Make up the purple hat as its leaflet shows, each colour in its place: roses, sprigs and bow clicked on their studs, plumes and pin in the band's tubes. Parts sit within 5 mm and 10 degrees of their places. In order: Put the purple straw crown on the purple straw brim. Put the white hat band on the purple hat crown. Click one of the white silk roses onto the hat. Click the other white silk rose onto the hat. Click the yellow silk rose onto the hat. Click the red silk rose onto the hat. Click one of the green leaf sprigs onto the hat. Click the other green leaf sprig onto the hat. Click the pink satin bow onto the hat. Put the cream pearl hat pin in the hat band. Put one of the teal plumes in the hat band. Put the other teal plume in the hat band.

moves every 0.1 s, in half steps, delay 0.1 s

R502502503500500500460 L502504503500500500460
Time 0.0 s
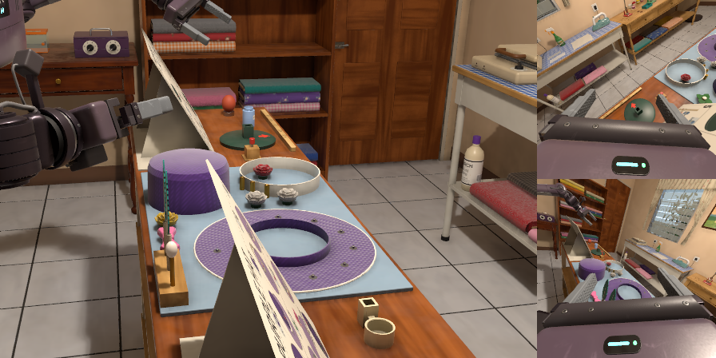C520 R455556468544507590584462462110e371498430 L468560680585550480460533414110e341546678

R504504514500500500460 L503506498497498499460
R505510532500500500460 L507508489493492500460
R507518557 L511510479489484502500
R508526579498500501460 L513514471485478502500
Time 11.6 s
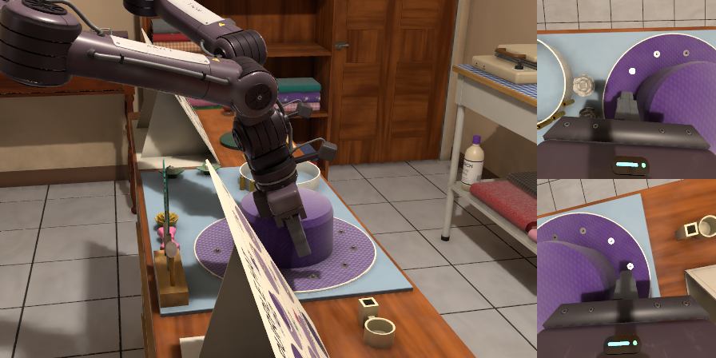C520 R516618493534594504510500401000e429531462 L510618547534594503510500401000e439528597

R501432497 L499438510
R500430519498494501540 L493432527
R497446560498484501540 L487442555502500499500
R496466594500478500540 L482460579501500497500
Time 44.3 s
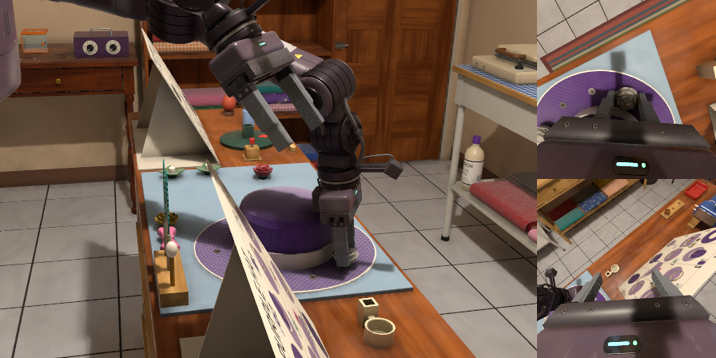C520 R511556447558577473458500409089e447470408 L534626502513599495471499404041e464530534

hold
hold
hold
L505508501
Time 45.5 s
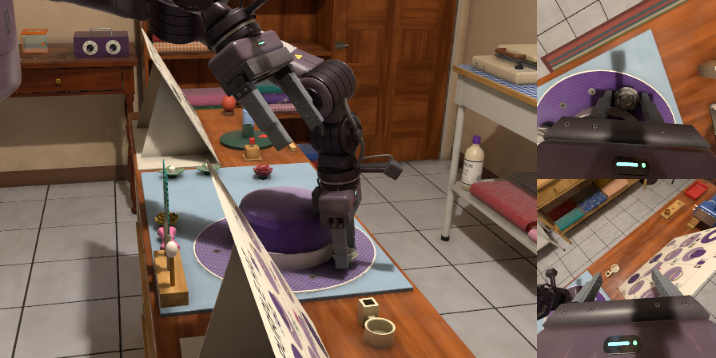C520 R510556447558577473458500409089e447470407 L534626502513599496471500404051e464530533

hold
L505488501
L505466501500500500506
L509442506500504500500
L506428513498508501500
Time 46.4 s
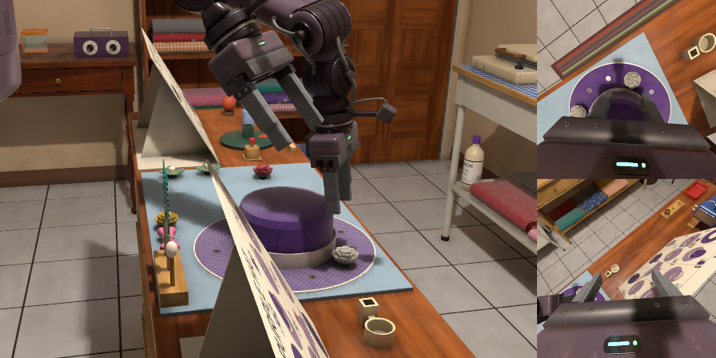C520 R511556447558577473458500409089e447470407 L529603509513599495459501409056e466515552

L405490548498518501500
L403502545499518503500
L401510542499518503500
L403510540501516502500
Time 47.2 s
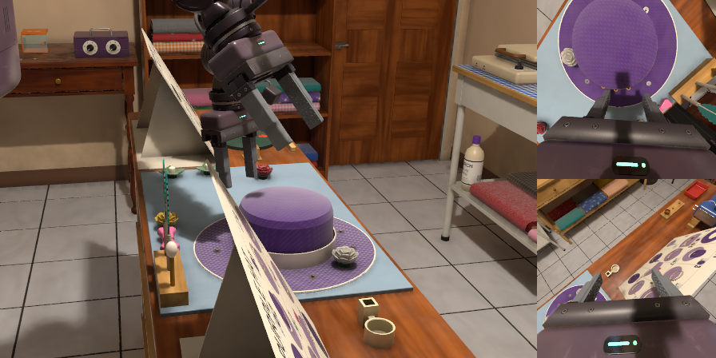C520 R510556448558577473458500409089e447469408 L485603528511599491436500423057e447510593

Re489496497 L403536529501512502500
L404538528500512500500
L412540525498512501500
L423546524499510503500
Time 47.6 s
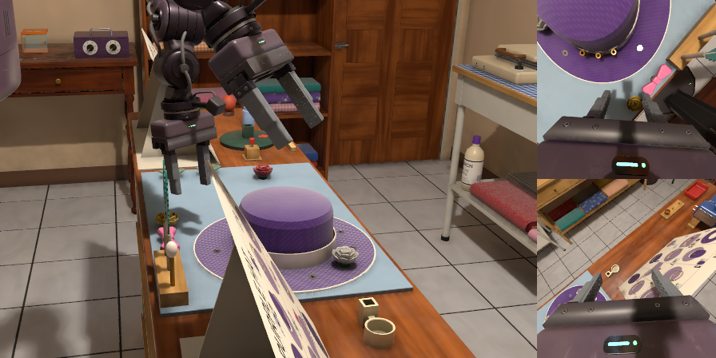C520 R510556448558577473458500409089e447469408 L463610535510599490430500429057e435512604

L453544515
L483538506
L498524501
L503508501
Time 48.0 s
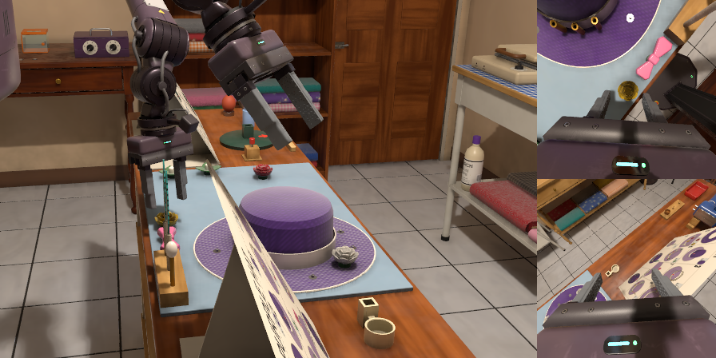C520 R510556448558577473458500409089e447469408 L454618537509599490427500431057e429517608

hold
hold
hold
hold
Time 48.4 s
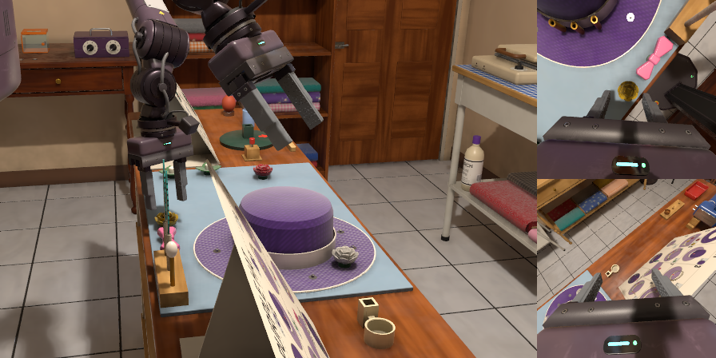C520 R510556448558577473458500409089e447469408 L454618537509599490427500431057e429517608

L502502499
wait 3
L501514497
L500526496
L501532497
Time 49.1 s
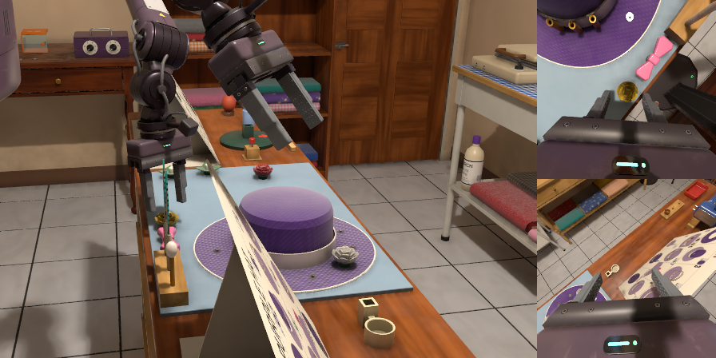C520 R510556448558577473458500409089e447469408 L454620537509599490427500431057e430517607

L503532498
L503528498
L502522499500502500473
L502514499
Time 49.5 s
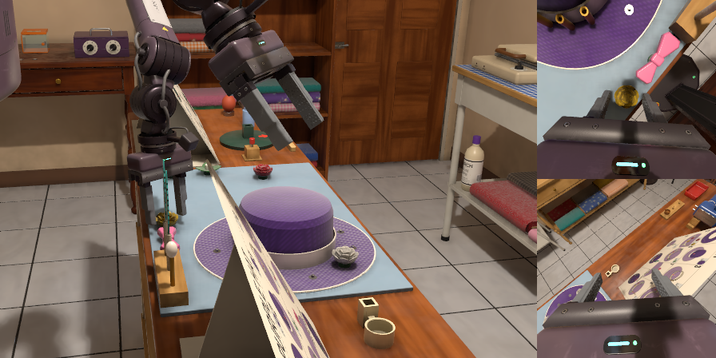C520 R510556448558577473458500409089e447469408 L454626536509599490427500432057e432520606

hold
L503504501
hold
hold
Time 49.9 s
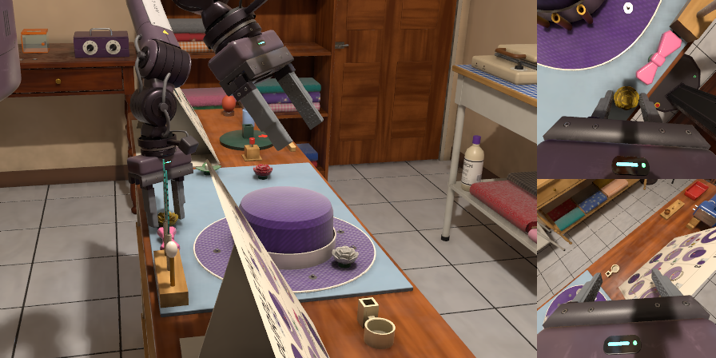C520 R510556448558577473458500409089e447469408 L454627536509599490427500432042e432521605

hold
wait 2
L503486501
L507468503500498500500
L529462517500492500500
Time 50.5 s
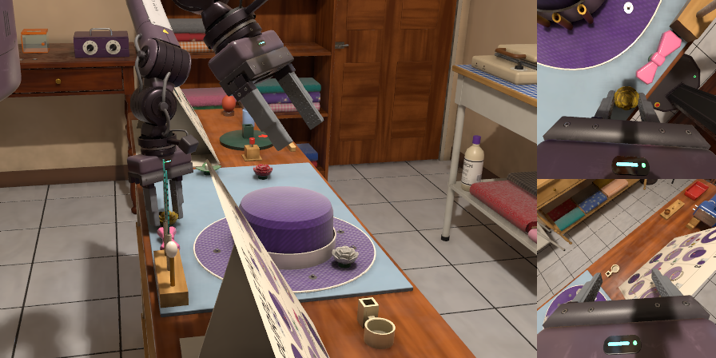C520 R511556448558577473458500409089e447469408 L454625536509599490427500432041e432520606

L555464537500486500500
L575470546500480500500
L586476548501478502500
L593480544501476502500
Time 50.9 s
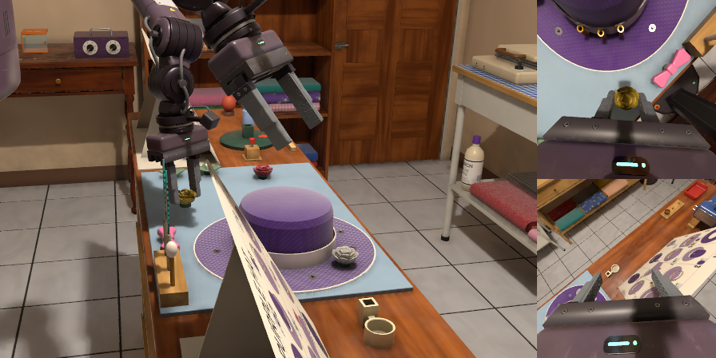C520 R510556448558577473458500409089e447469408 L464617543511599491434500425041e428516608

L596482535500476500500e518484491
L597486528502476499500e529484482
L601490520502474499500e537488475
L603496512500474500500
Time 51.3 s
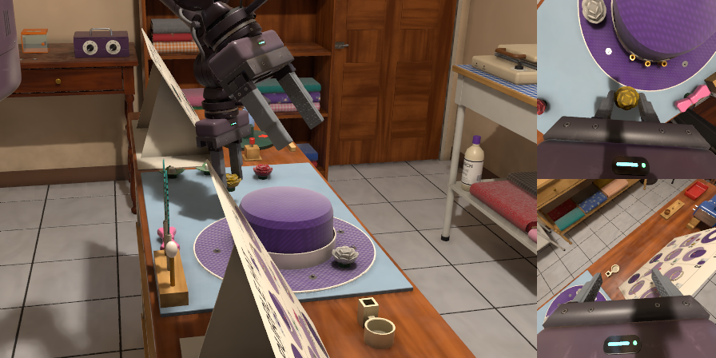C520 R511556448558577473458500409089e447469408 L485612551511599493449500414041e434513605

L606500505500474500500
L604502502500476500500
L604504498502476499500
L604504493502474499500
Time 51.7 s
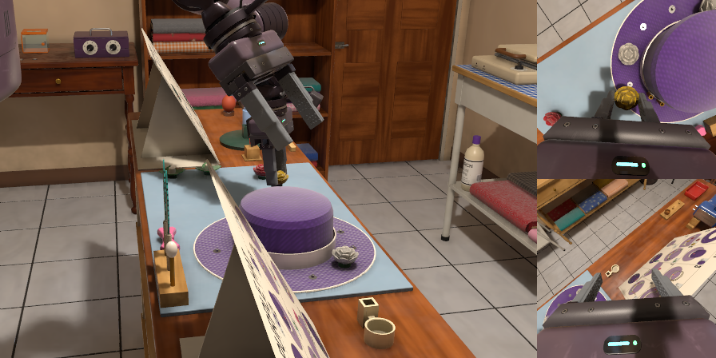C520 R511556448558577473458500409089e447469408 L508611552512599495467499406041e446514594

L601508485501474497500
L591514465501474497500
L575520447500476500500
L547528434500482500500
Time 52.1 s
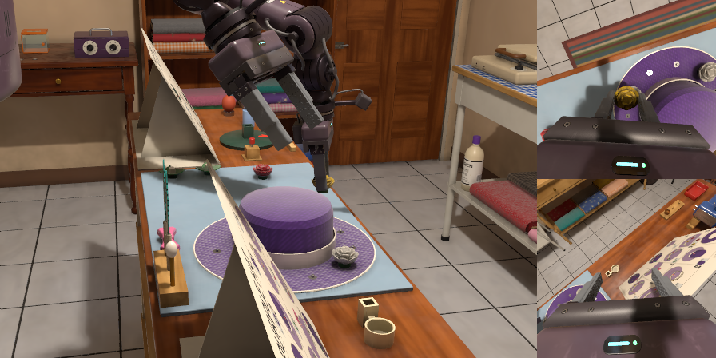C520 R511556448558577473458500409089e447469408 L529612548513599498486499401041e458518576

L520536434502488499500
L509538457
L504536484500498500500
L503524498
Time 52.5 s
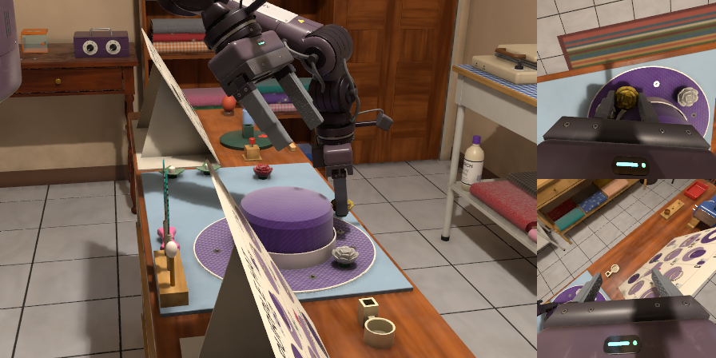C520 R510556447558577473458500409089e446469408 L535619535513599500496500400041e464524561

hold
hold
hold
hold
hold
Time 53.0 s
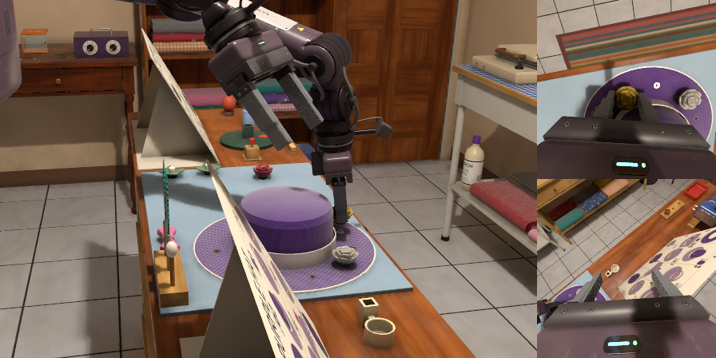C520 R510556448558577473458500409089e446469408 L535621534513599499496500400041e464525560

L505506501
hold
L505506501
hold
hold
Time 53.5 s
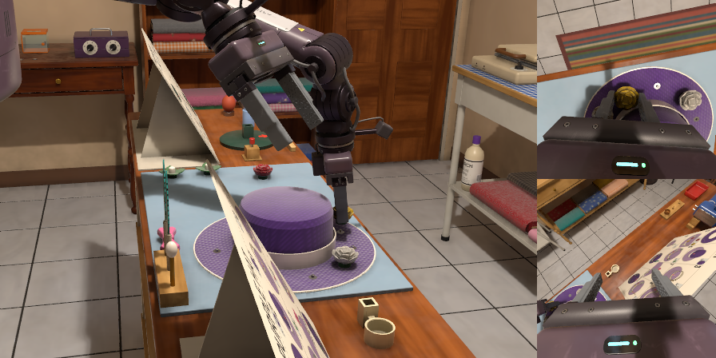C520 R510556448558577473458500409089e447469408 L535621535513599499497500400041e464525559

hold
L503512501
L503522501
L503524501
L503520498
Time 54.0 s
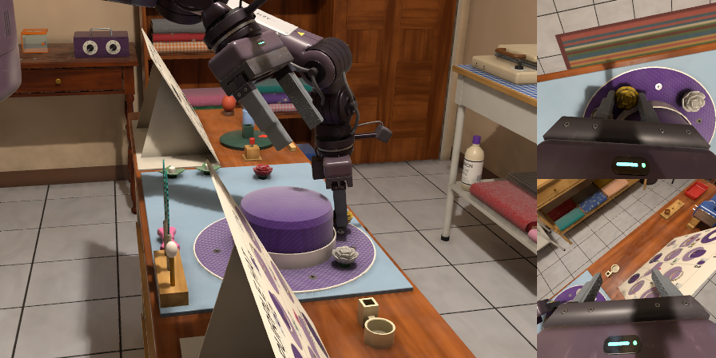C520 R510556448558577473458500409089e447469408 L535624535513599499497500400041e464526559

L504516500
L504514500
L505516501
L505518501
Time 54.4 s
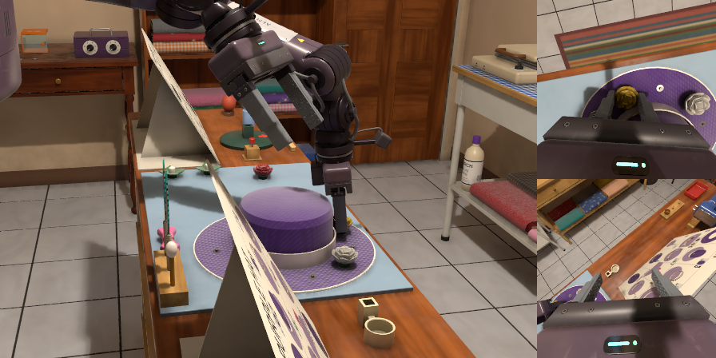C520 R510556448558577473458500409089e447469408 L535626534513599499497500400041e464528558

L504522502
L504526502
hold
hold
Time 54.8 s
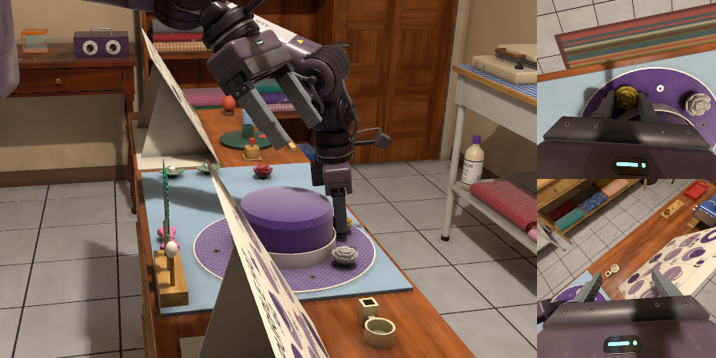C520 R510556447558577473458500409089e447469408 L535626534514599499497500400041e464529556

L504516502
L503508501
L503502501
L503498501
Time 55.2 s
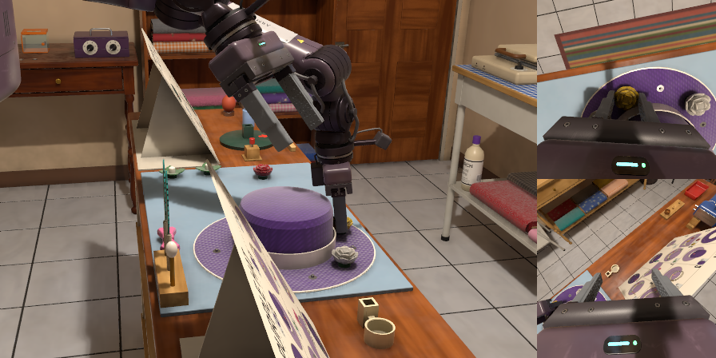C520 R511556448558577473458500409089e447469408 L535626534514599499497500400041e464528557

L503496501
hold
hold
hold
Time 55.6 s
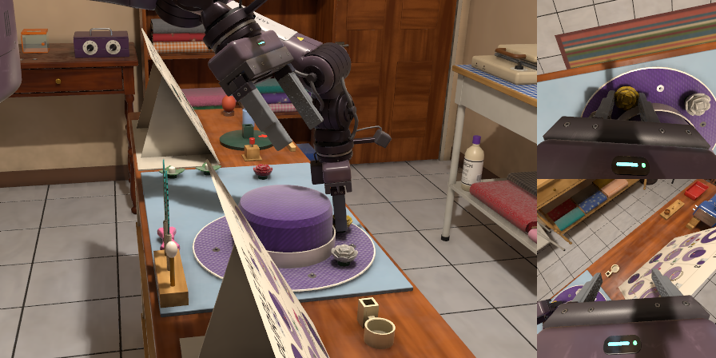C520 R510556447558577473458500409089e446469408 L535625534514599500496500400041e464528558

L505506501
L504510500500500500510
L503510501
hold
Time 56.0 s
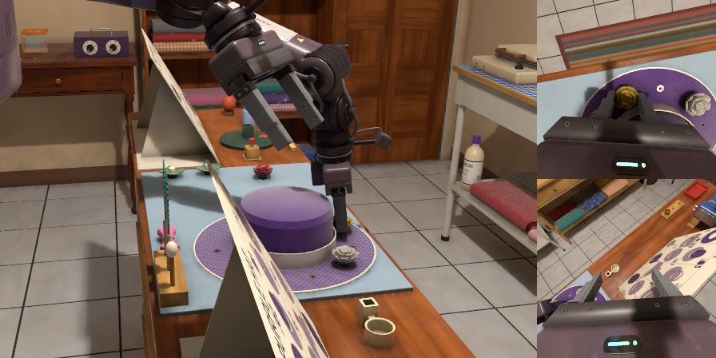C520 R511556448558577473458500409089e446469408 L535626534514599500496500400041e464528558

hold
hold
L504506500
hold
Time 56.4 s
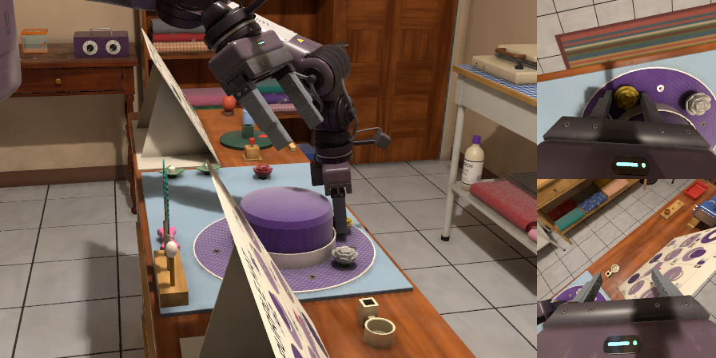C520 R510556448558577473458500409089e446469408 L535626534514599500497500400051e463528558

hold
hold
L503488501
L500472504
L498464520498502501500
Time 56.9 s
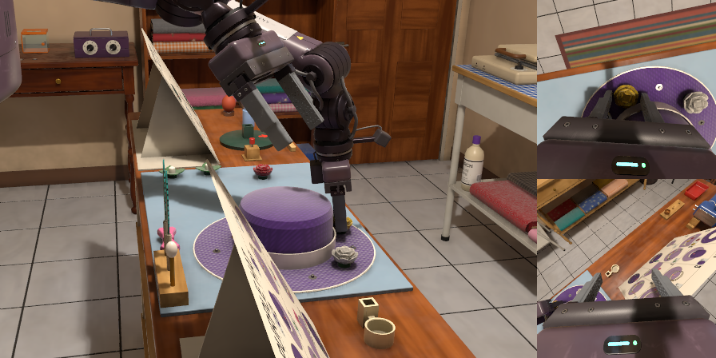C520 R511556448558577473458500409089e447469408 L534624534514599500496500400051e463527559

L492466540499504503506
L487474567500506500500
L480488587500508500500e468472585
L475494597498508501500e462470584
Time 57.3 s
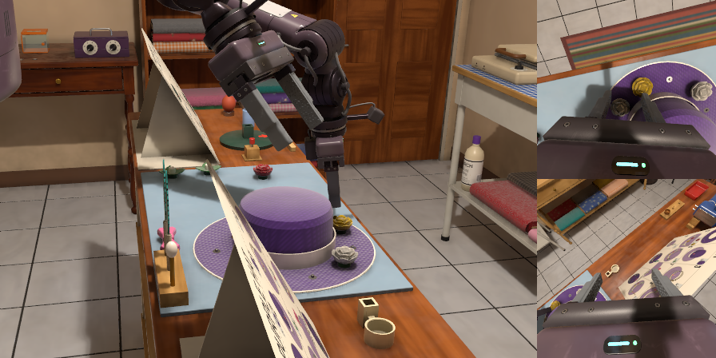C520 R511556447558577473458500409089e446469408 L531616545514599499493500400057e461522569

L474496596498510501500e456474578
L470496593500510500500e455484576
L466496591501510502500
L460498588501508502500
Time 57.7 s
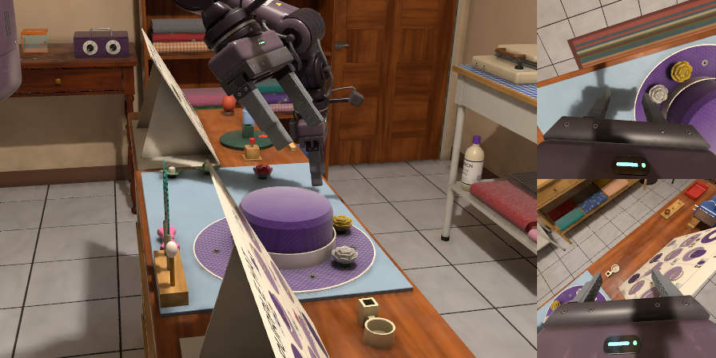C520 R510556448558577473458500409089e447469408 L525614567514599498486500401057e453517585

L454500586500508500500
L449500585500510500500
L447502582500510500500
L442504578500508500500
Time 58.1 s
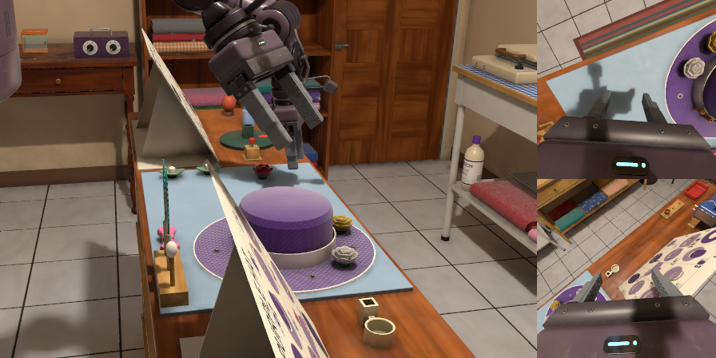C520 R510556448558577473458500409089e446469408 L514613586514599497478500402057e442515599

L440504574500508500500
L446508568499508503500
L454516559499508503500
L474526537
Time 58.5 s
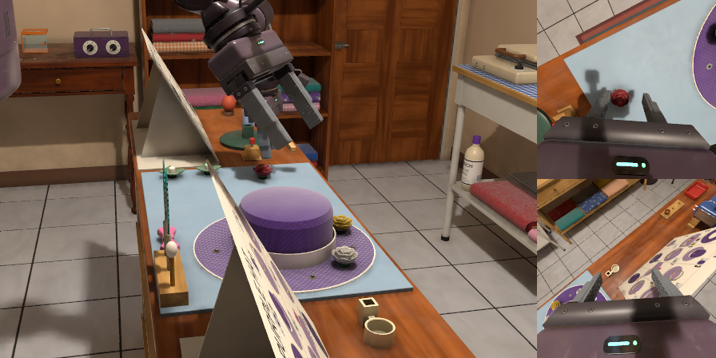C520 R510556448558577473458500409089e447469408 L501614602513599496472500404057e428514608

L491530515
L499520503
hold
hold
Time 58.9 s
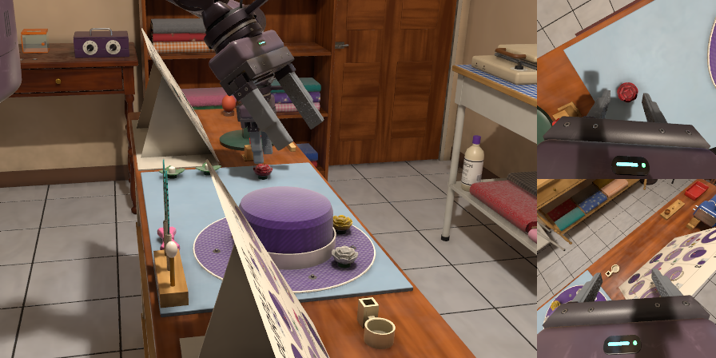C520 R511556448558577473458500409089e447469408 L498618605513599496471500404057e425516610

hold
hold
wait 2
L503502498
hold
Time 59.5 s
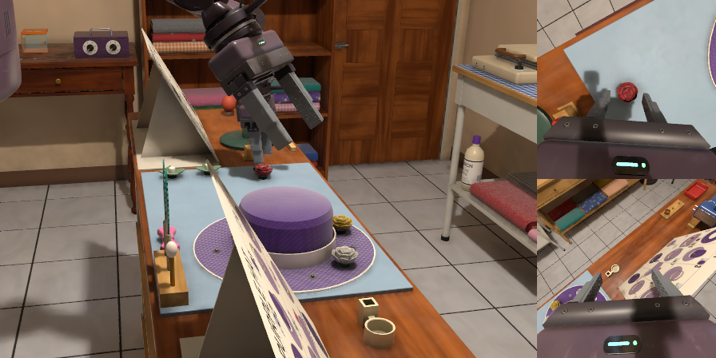C520 R511556448558577473458500409089e447469408 L498618605513599496471500404057e425516610

hold
L502504499
hold
L501510502
L501520502
L502528499
